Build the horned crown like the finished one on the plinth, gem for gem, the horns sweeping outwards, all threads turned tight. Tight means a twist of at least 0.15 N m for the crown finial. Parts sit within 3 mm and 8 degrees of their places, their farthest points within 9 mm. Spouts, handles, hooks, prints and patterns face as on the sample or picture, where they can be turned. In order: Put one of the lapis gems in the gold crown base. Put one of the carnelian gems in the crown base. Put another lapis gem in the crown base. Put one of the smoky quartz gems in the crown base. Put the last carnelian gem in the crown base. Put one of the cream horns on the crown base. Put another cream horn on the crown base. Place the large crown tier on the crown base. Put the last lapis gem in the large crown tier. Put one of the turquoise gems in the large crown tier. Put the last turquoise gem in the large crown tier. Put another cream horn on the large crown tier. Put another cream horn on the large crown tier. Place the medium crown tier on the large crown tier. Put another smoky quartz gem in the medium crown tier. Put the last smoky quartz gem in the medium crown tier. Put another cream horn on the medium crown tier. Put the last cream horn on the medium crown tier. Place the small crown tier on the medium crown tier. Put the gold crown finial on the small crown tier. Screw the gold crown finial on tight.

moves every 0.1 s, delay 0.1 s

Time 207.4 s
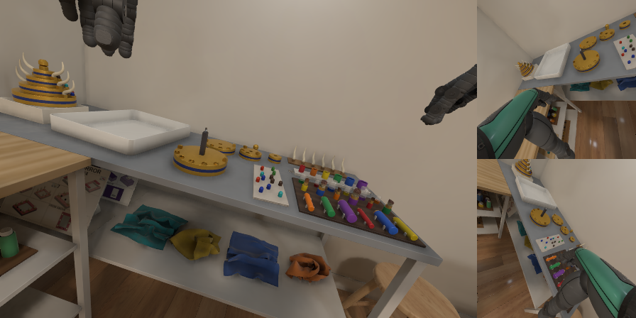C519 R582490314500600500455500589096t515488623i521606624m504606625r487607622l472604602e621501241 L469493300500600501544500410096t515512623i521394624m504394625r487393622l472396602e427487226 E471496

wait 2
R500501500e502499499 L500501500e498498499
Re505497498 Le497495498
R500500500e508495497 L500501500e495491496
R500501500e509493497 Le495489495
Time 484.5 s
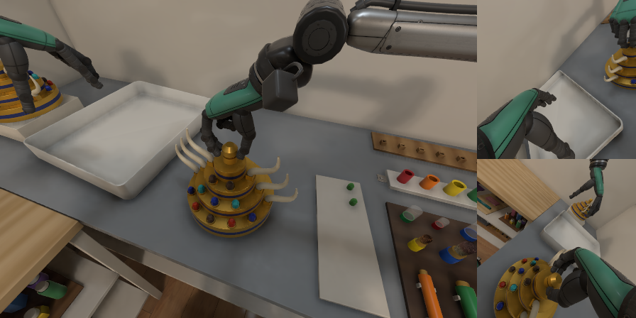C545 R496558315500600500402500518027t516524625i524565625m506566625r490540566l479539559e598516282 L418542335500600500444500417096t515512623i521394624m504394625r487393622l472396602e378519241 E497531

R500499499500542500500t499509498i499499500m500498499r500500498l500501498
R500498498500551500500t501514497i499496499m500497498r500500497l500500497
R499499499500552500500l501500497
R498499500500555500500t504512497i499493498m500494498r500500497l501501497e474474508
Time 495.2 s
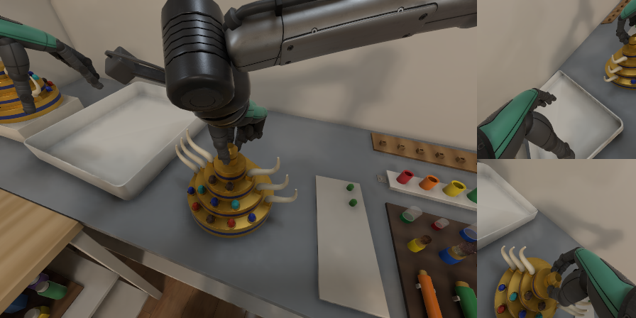C545 R497558315499600500550500587024t515527624i524566625m507565625r490541559l479540554e569494287 L418542336500600500444500417096t515512623i521394624m504394625r487393622l472396602e378519241 E497531

R500499500499559500500r500501497l500501498e449487497
R500498499500559500500e452485492
R501498499499559500500t501508498i500498499m500496499r500500499e457488490
R501498500500559500500t500501500i500499500m500499500r500500501l500499501e464496494
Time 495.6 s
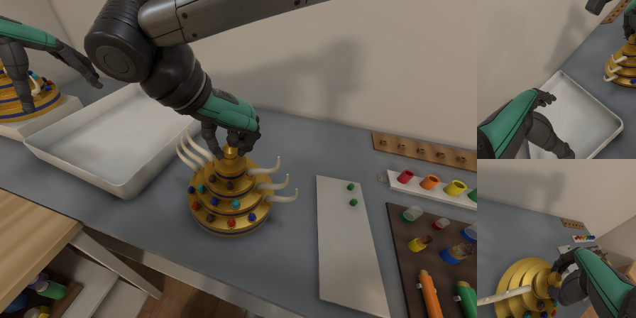C545 R497558315499600500597501522024t515527624i524566625m507566625r490542557l478541552e550489284 L418542336500600500444500417096t515512623i521394624m504394625r487393622l472396602e378519241 E497531

R500498500500538500500t500499500i500501500m500501500
R500498500500495500500t500499500i500502500m500502500e498491493
R501500499500458501500t500498500i500502500m500502499e513482489
R501499499500443500500t500497500i500503500m500502500
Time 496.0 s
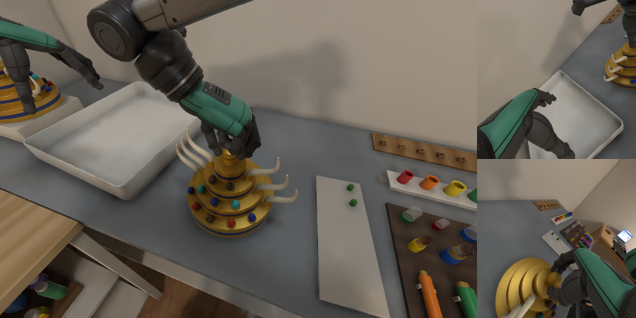C545 R497558315499600500599501515028t515525625i524568625m507568626r490541558l478539553e547485281 L418543336500600500444500417096t515512623i521394624m504394625r487393622l472396602e378519241 E497531

R500499499500441500500t500496500m500503500
R500500500500441500500t500497500i500502500m500503500r500499502l501500501
R500500500500441500500t500499500r500498503l501500502
R500499500501442500500i500501500r500498503l500501504
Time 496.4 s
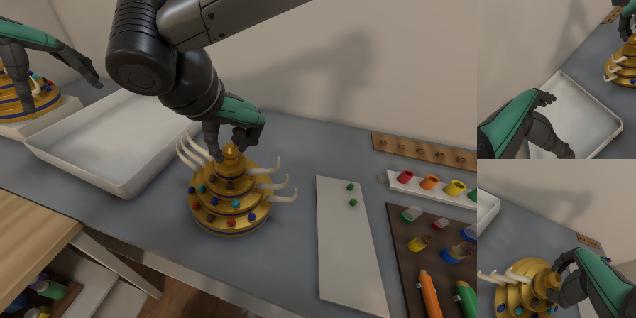C545 R497558315500600499555501583034t514522625i524570625m507571625r490540560l479539554e563483279 L418542336500600500444500417096t515512623i521394624m504394625r487393622l472396602e378519241 E497531

R500499499501442500500r500498503l500500504e556510494
R500500499500442500500r500500502
R501500500500442500500r500500502e556523493
R501500500500443501500r500500502l500500502
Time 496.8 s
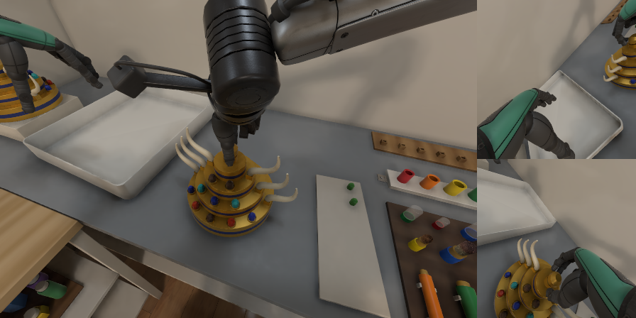C546 R497558315500600500477500597035t514522625i524571625m507572625r490539563l479539558e585489277 L418542335500600500444500417096t515512623i521394624m504394625r487393622l472396602e378519241 E497531

R501501500500446501500r500500502
R501502500499449500500
R501501501499452500500t501503500i500498500m500498500r500501502
R500500501499452501500t501506500i500495500m500495500e511539510
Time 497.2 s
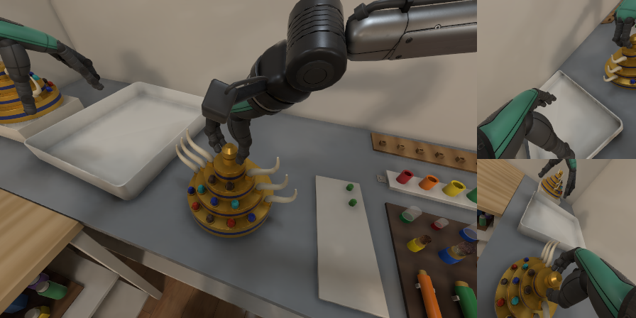C545 R497558315500600500418500557034t515522625i524571625m507571625r490539565l478539559e598502277 L418543336500600500444500417096t515512623i521394624m504394625r487393622l472396602e378519241 E497531

R500501501499451501500t500506500m500495500e503553518
R501501501499460501500t500505500i500495500m500495500e496547518
R501501501499478501500t500503499i500499500m500499500
Rt500508498i499497499m499497499r500501498l501500499
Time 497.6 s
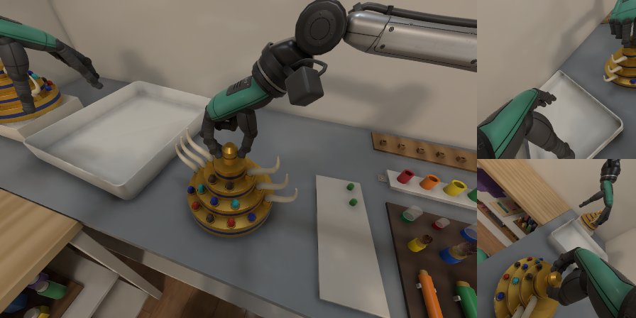C546 R497558315499600500400499509025t516526625i524567626m507567626r490540566l478539559e598517282 L418542335500600500444500417096t515512623i521394624m504394625r487393622l472396602e378519241 E497531

Rt500512496i499495498m499495497r500500497l501500497
R500500499t500513496i499494498
Rt500513496i499493498m500494498r500500497
Rt500513497r500500497l500500498
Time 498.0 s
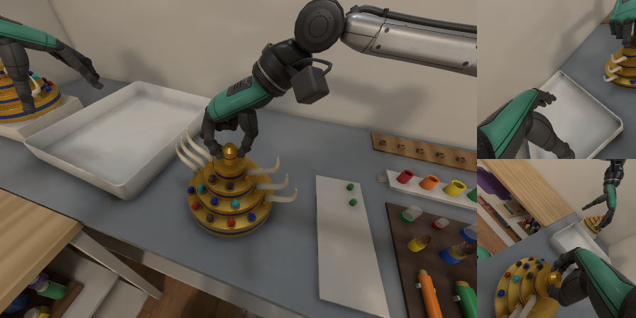C545 R497558315499600499400499508023t516528624i524566625m506566625r491540563l479540557e598517283 L418542336500600500444500417096t515512623i521394624m504394625r487393622l472396602e378519241 E497531

R500499500500511500500l500500498
R500499500500530499500r500500497l500501498
R500499500500545499500
R500499500501550500500r499500497l500501498
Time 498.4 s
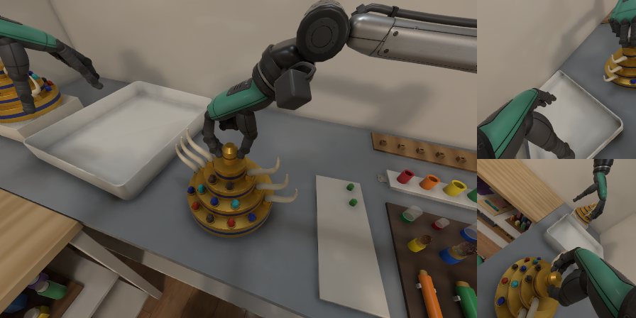C545 R497558315500600499409500541023t515528624i524566625m506566625r491540560l479540554e600513280 L418542336500600500444500417096t515512623i521394624m504394625r487393622l472396602e378519241 E497531

R500499500501551500500
R500499500500554500500e477472505
R500498500500557501500r500501499l500501498
R500498500500559501500e456472512
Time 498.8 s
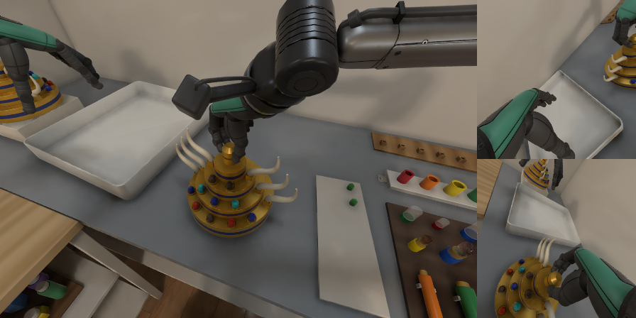C545 R497558315500600499461501592023t515528624i524566625m506566625r490540558l478541552e592502282 L418542335500600500444500417096t515512623i521394624m504394625r487393622l472396602e378519241 E497531

R500498500500559500500
R500498500500559500500r500501499e444480512
R500498500500559500500
R500498500500559499500e445487505
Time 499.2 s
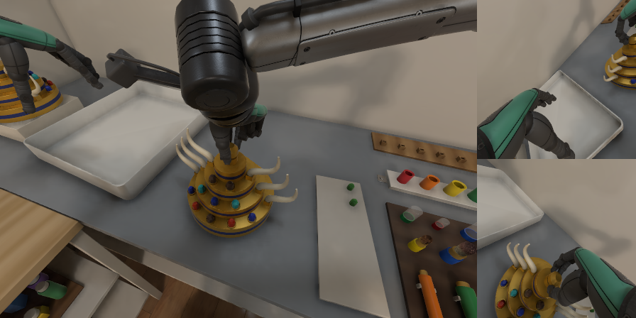C545 R497558315499600500541501591024t515527624i524566625m506566625r490541557l478542551e571495286 L418542336500600500444500417096t515512623i521394624m504394625r487393622l472396602e378519241 E497531

R501498500500557499500r500502499e449486499
R501498499500545499500
R501498499500531500500e477496498
R501498499500522500500e483492495
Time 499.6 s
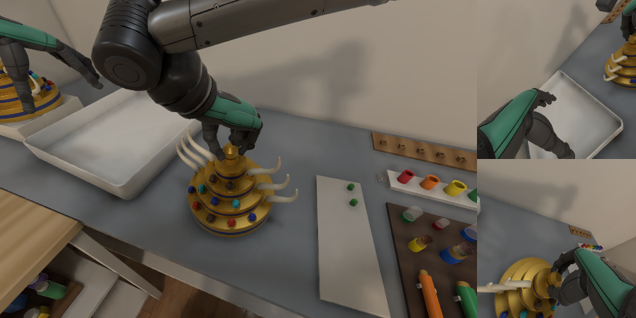C545 R497558315500600500585500552023t515528624i524566625m506566625r490543556l478542551e558492286 L418542335500600500444500417096t515512623i521394624m504394625r487393622l472396602e378519241 E497531

R501498499500519500500e483488492
R500498499500519500500e484490492
R500498499500521500500t502510497i499495499m500495498e486495495
R500498499500533500500t501504499i500498499m500498499e483501498
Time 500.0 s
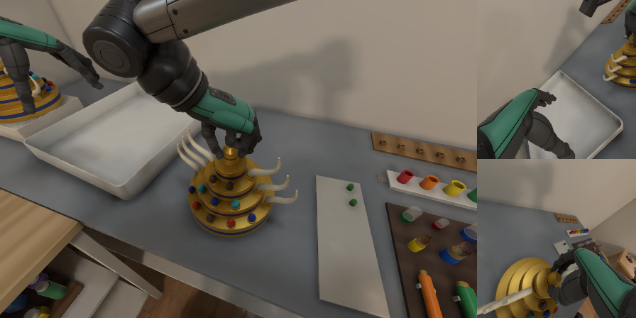C546 R497558315500600500597500522024t515528624i524566625m506567625r490543556l478542551e549488283 L418542335500600500444500417096t515512623i521394624m504394625r487393622l472396602e378519241 E497531

R500498499500542500500t500499500i500500499m500501500
R499498499500515501500t500499500i500501500e491497496
R500498500500474501500t500498500i500502500m500502500e505483489
R501499499500447500500t500497500i500502500m500502500
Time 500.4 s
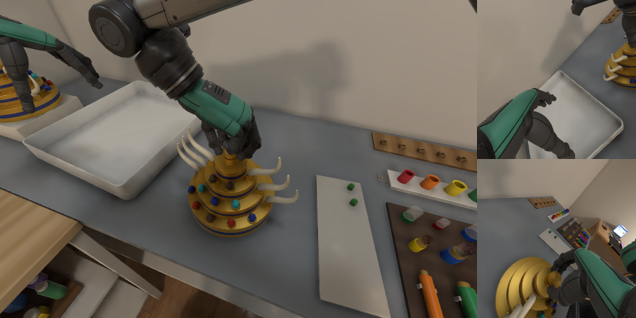C546 R497558315499600499600501496027t515527624i524568625m506568626r490543556l478542551e545489283 L418542335500600500444500417096t515512623i521394624m504394625r487393622l472396602e378519241 E497531

R500499499500441500500t500496500i500503500m500503500
R500500500500441500500t500496500i500502500r500499502l500499501
R500499501501442500500t500498500r500498504l501498503
R500499500501442500500r500499503l501498506
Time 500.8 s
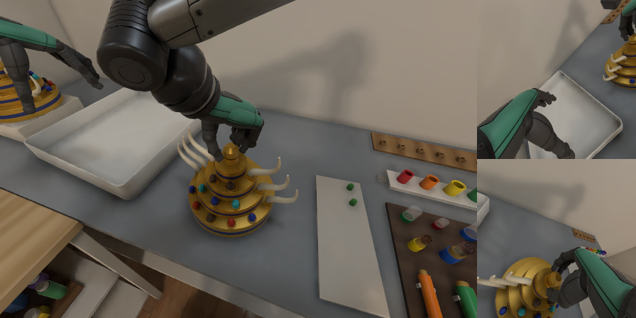C545 R497558315499600499564501577034t515522624i524571625m506571626r490542558l478541552e560483280 L418542336500600500444500417096t515512623i521394624m504394625r487393622l472396602e378519241 E497531

R500499499501442500500r500499506l500500504
R501500499500442500500l500499503e557512493
R501501500500442500500l500500502
R501501500500443500500r500500502
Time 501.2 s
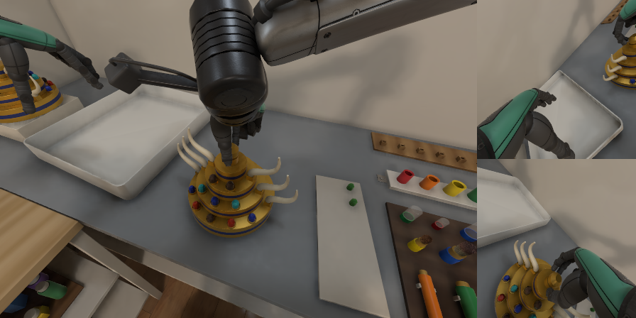C545 R497558315500600500498500600034t515522624i524570625m506572626r490541563l478540557e577485278 L418542336500600500444500417096t515512623i521394624m504394625r487393622l472396602e378519241 E497531

R501501500500444500500r500500502l500500502e547530494
R501500500499447501500
R501500501499450501500r500500502
R500500501499452501500t500505500i500497501m500495500r500499501l501500501
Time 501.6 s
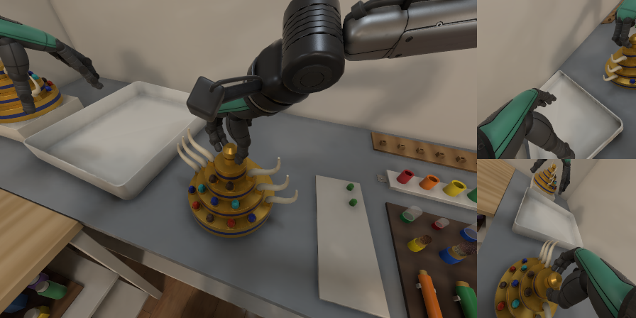C545 R497558314500600500429500570034t515522624i524571625m506572626r490541565l478539559e595496276 L418542336500600500444500417096t515512623i521394624m504394625r487393622l472396602e378519241 E497531

R500501501499452500500e508547515 Le499500500
R500501501499457501500t500505500i500495500m500494500e500553519
R501502501499489501500t500502499i499498499m500499499
R500500501499525500500t500506499i499497499m500498499r500500499l500500499
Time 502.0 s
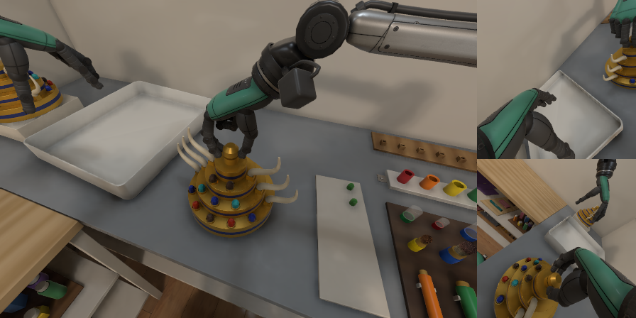C545 R497558315499600500401499517027t516525625i524567626m506566626r490540566l479539560e599513281 L418542335500600500444500417096t515512623i521394624m504394625r487393622l472396602e378519241 E497531

R500499499500546500500t500511497i499496499m500497498r500500497l500500497
R499499498500551500500t501513497i499495499m500495498
R499499499500553500500r500500497l501500497
R498498500500556500500t504511497i499493498m500494498r500500497l501501498e471473509
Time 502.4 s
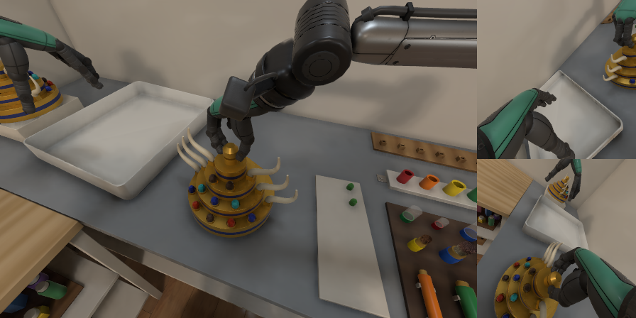C545 R497558315500600499436500576024t513527624i523566625m506566625r490540563l479539557e597506280 L418542335500600500444500417096t515512623i521394624m504394625r487393622l472396602e378519241 E497531

R498498500500558500500t504512497l501501498
R498498500500559500500r500500497l500500498e450472513
R498498500500560500500t502507499i500497499m500497499r500500499l500500499
R499498499500560499500t500501500i500500501m500499500r500500501l500500501
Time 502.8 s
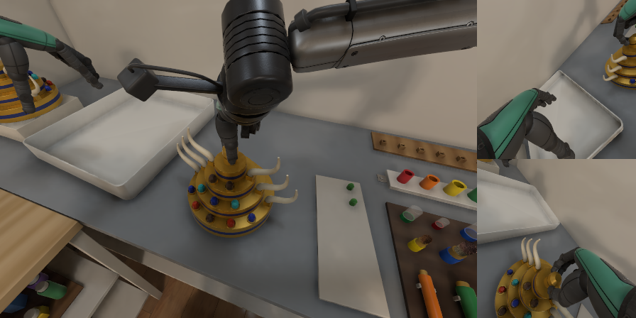C546 R497558315499600499500501600024t513527624i523565625m506565624r491540560l479540554e585499283 L418542335500600500444500417096t515512623i521394624m504394625r487393622l472396602e378519241 E497531

R498498499501539499500t500499500i500501500m500501500
R498498500500496499500t501499500i500502500m500502500e500498499
R500499500500460499500t501498499i500502499m500502499e535505492
R502500499500444499500t500497500i500503500m500501499
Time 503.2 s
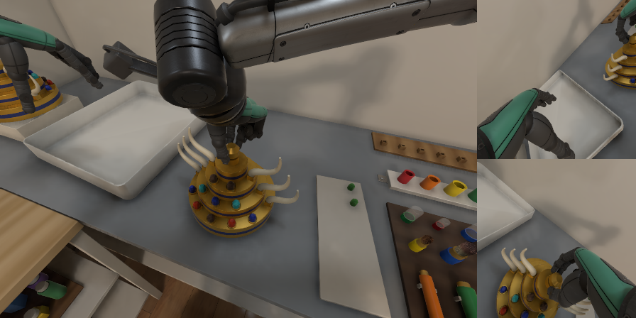C545 R497558315499600500528501596028t513525624i524567625m506568625r491540562l479540555e573495286 L418542335500600500444500417096t515512623i521394624m504394625r487393622l472396602e378519241 E497531

R502501498500441500500e553523487
R501501500500441500500t500499500i500502500m500502500r500500501l500499501
R500501500500442500500t502505500i500496500m500497501r499500505l500499504
R501500500500445500500i500496500e527525491 Le500500501
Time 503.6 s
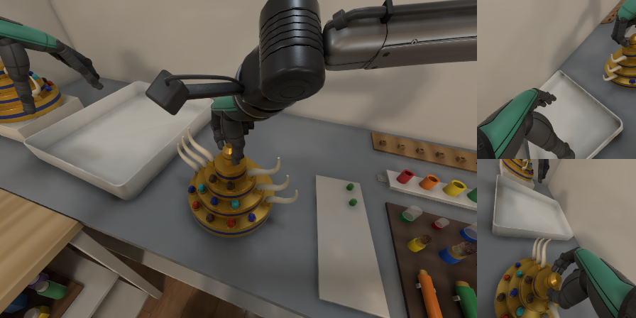C545 R497558315500600500449500586032t513523624i524569625m506570624r491540562l479540556e592503282 L418542336500600500444500417096t515512623i521394624m504394625r487393622l472396602e378519241 E497531

R501500500500452501500
R500499501500471501500t500501500i500501500m501500500
R500500501500488501500t499505499i500499500m500498499r500501499l500500499
Rt499510498i499496499m500496498r500500497l500500497
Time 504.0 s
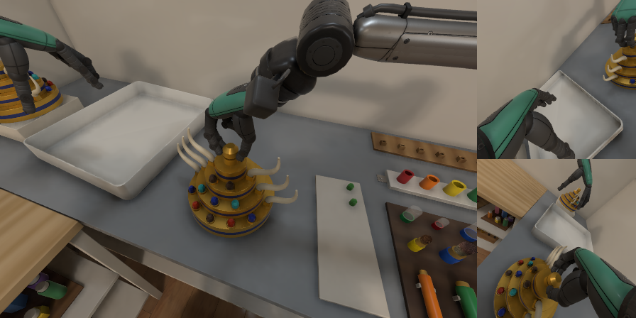C545 R497558315500600500412499548027t516525624i524566625m507567625r490540566l479539560e600511280 L418542336500600500444500417096t515512623i521394624m504394625r487393622l472396602e378519241 E497531

Rt500513497i499495499m499495498l501500497
Rr500500497
R499501500t501520494i499492498m500492497r500500497l501501498
R499503500t502528490i499488496m500488495l501500498
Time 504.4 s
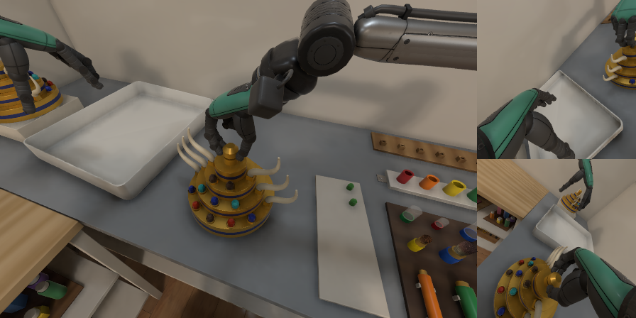C545 R497558315499600500412499547023t516527624i523565625m506565625r490540562l479539556e600512280 L418542336500600500444500417096t515512623i521394624m504394625r487393622l472396602e378519241 E497531

R499505500499504500500t502529489i499488496m500488495r500500497l500500498
R500506500499509500500t502530489i499487496m499487495r500500497l500500498
R499506500499515499500i498487496l500500498
R499506501499520499500r500501497l500501498e496489500
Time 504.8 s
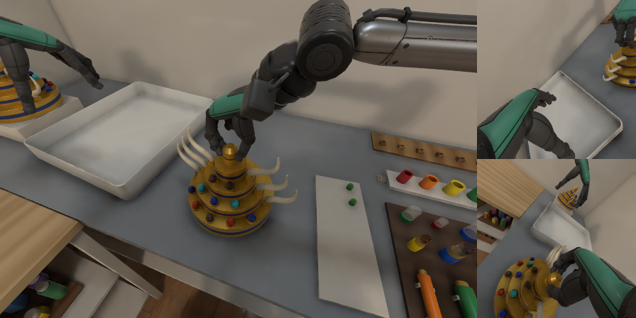C545 R497558315499600500417499556022t516528624i524564625m506565624r490540559l479540553e600511280 L418542336500600500444500417096t515512623i521394624m504394625r487393622l472396602e378519242 E497531

R499506501499526500500l500501498e491487502
R500506501500532500500e487484503
R500506501500536499500
R500506501499538499500r500501499l500501499
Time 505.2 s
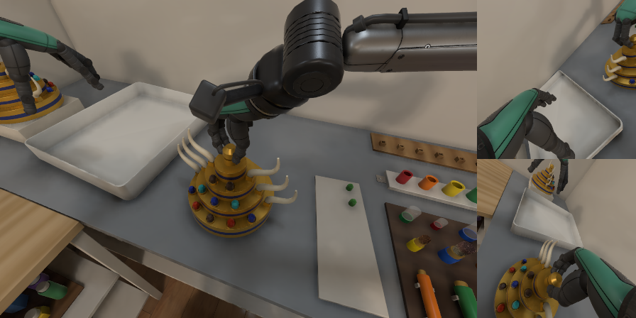C545 R497558315499600501441499581022t516528624i523564625m505565624r490541557l478541552e597506280 L418542336500600500444500417096t515512623i521394624m504394625r487393622l472396602e378519242 E497531

R500505501499539500500
R500505500499539500500e467485511
R500505500500538499500r500502499e464484510
R500505500500538499500e463488510
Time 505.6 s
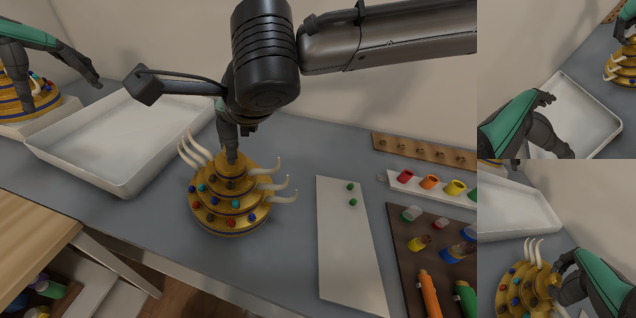C545 R497559315498600500490500599022t515528624i523564625m505565624r490541556l478542551e587500284 L418542336500600500444500417096t515512623i521394624m504394625r487393622l472396602e378519241 E497531

R500505500499538499500e462491509
R500505500499538500500
R500505499499538499500
R500505499499538499500e464498506
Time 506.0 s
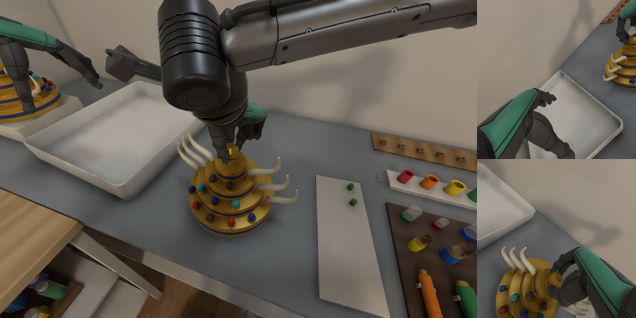C545 R497558315499600500546501589021t515528624i523564625m505565624r490543556l478542551e570495287 L418542336500600500444500417096t515512623i521394624m504394625r487393622l472396602e378519241 E497531

R500505499499538499500e464489499
R500505499500538500500e466491498
R500505499500538499500e468494498
R500505499499538499500e469495497
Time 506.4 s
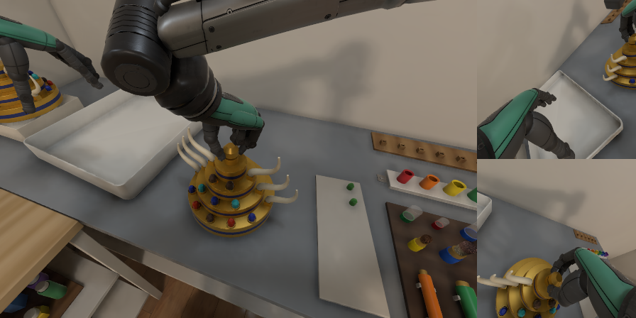C545 R497559315499600501584501554021t515528624i523564625m505565624r490543556l478542551e557492287 L418542335500600500444500417096t515512623i521394624m504394625r487393622l472396602e378519241 E497531

R500505499499538500500e470491493
R500505498499538500500e472492492
R500505498499538500500e476497495
R499505498499538500500t503528490e482507502
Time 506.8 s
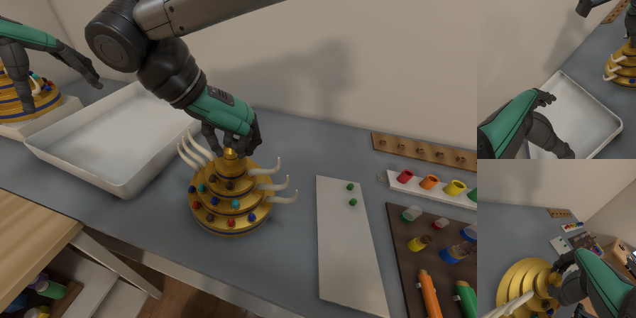C545 R497559315499600500600501504021t516528624i524564625m505565624r490543556l478542551e546489284 L418542336500600500444500417096t515512623i521394624m504394625r487393622l472396602e378519241 E497531

R499503498499529500500t501514496i499493498m500494498e491510505
R499502499499515500500t499500500i500499500m500499500
R499500499t499499500i500501500m500501500
R499498498t500498500i500501500m500501500
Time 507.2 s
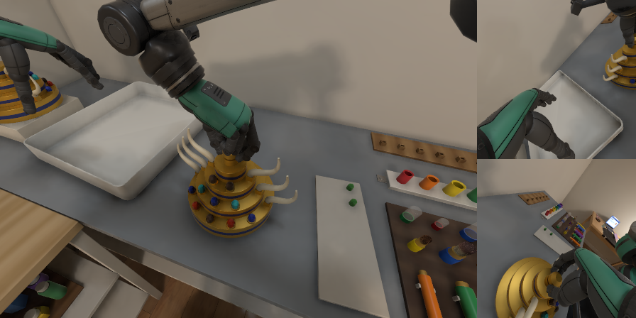C545 R497559315499600500598501478025t516527624i524566625m505567625r490543556l478542551e544491285 L418542336500600500444500417096t515512623i521394624m504394625r487393622l472396602e378519241 E497531

R499497498500486500500t500498500i500502500m500502500
R500498499500464500500t500497500i500503500m500503500
R500498500500447500500t500497500i499503500m500503500
R500499499500442500500
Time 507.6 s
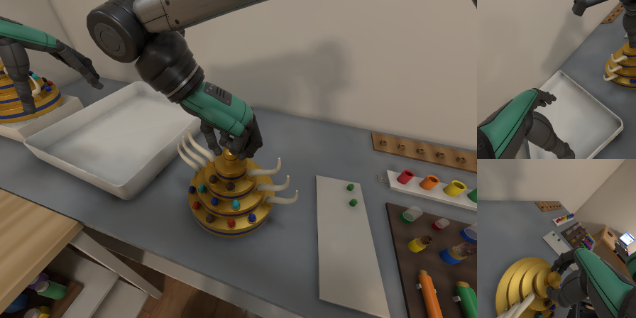C545 R497558315499600499598501520031t516524624i524569625m505570625r490543556l478542551e549488283 L418542336500600500444500417096t515512623i521394624m504394625r487393622l472396602e378519241 E497531

R500499499501442500500t500498500i500501500r500498504l500499503e535487492
R500500500501442500500t499499500
R500500500500442500500m501500500r500498507l501498506e547496493
R501500500500442500500i500501500l500499504
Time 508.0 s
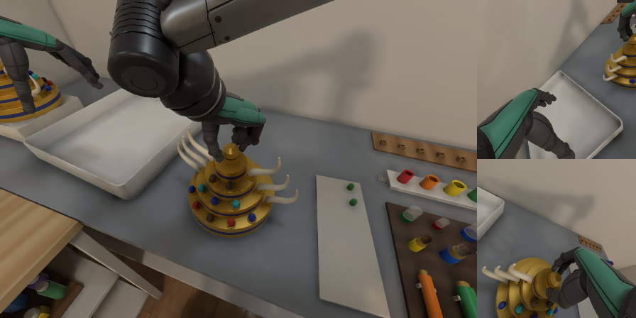C545 R497558315499600500561501580033t516523624i524570625m505571625r490541559l478541553e560484281 L418542335500600500444500417096t515512623i521394624m504394625r487393622l472396602e378519241 E497531

R501499500500442500500r500499504l500500503e556509492
R501500500500442500500i500499500r500500504l501499503
R501501500500442500500t500504500i500495500m500496500l501499503
R501501500500443500500e548528492
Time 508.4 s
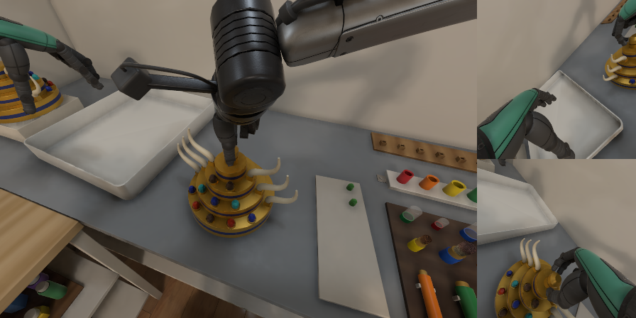C545 R497558315500600499473501596032t515523624i524569625m506570625r490540566l479539559e587491278 L418542336500600500444500417096t515512623i521394624m504394625r487393622l472396602e378519241 E497531

R501500501500456501500t500504500i500496500m500496500
R501500501500477501500t499500500i500499500m500500501
Rt501510498i499495499m500496499r500500498l500501499
Rt501520494i499491497m500492496r500500497l501500497
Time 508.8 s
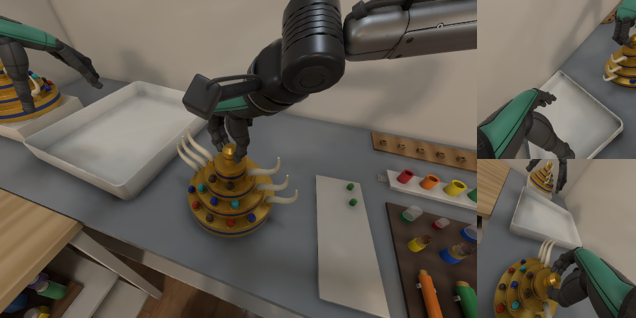C545 R497558315500600500437500578026t515526624i524566625m506567625r490540566l479539560e595497277 L418542335500600500444500417096t515512623i521394624m504394625r487393622l472396602e378519241 E497531

Rt502521494i499490497m500491496
Rt502521493r500500497l501500497
R500502501t502524492i498490497m499490497r500500497
R500504500500501500500t502525491i498489496m499490496l500500497
R500505501500506500500t502528490i498488496m499489496r499500497l500500498
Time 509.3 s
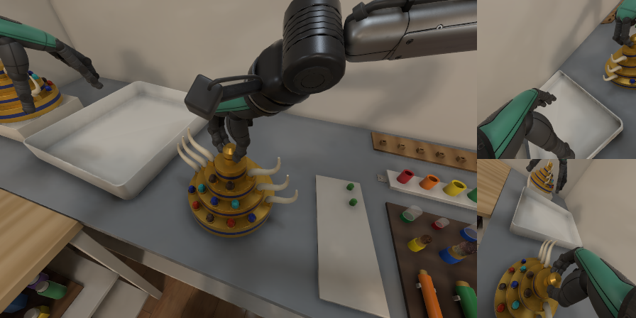C545 R497558315499600500438500578022t515528624i524564625m506565624r491540562l479539556e595497277 L418542336500600500444500417096t515512623i521394624m504394625r487393622l472396602e378519241 E497531

R500507501500512500500l500500498
R500507501499518500500r500501497l500501498
R500506501499523500500e482488504
R500506501499530499500e474483505
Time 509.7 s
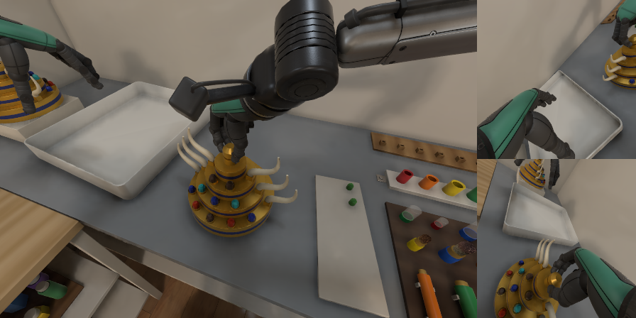C545 R497558315499600500453499588022t515528624i524564625m506565624r490541559l479540553e591494278 L418542336500600500444500417096t515512623i521394624m504394625r487393622l472396602e378519242 E497531

R500506501499536499500r500501498l500501499e467483507
R500506501499539499500e462485508
R500506501500540500500e460486507
R500506500500540500500t504527490r499501499l500501499
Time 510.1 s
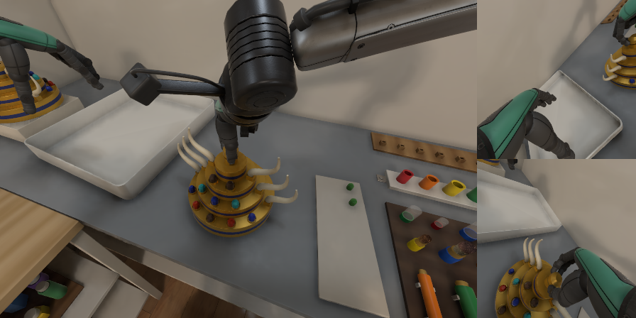C545 R497558315499600500499500600022t514528624i524564625m506566624r490542557l478541552e578487280 L418542336500600500444500417096t515512623i521394624m504394625r487393622l472396602e378519242 E497531

R500506500500540499500
R500506500499540499500e460497507
R500505500499540500500e462499505
R501505500499540500500e465502505
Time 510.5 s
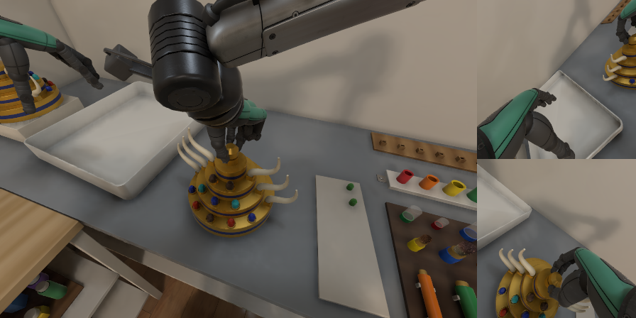C545 R497559315499600500546500589022t514529623i524564625m506566624r490542556l478542551e567486282 L418542336500600500444500417096t515512623i521394624m504394625r487393622l472396602e378519241 E497531

R501505499499540499500e468506506
R500505499499540499500e470508506
R500506499499540500500e474510506
R500505499499540500500e477511506
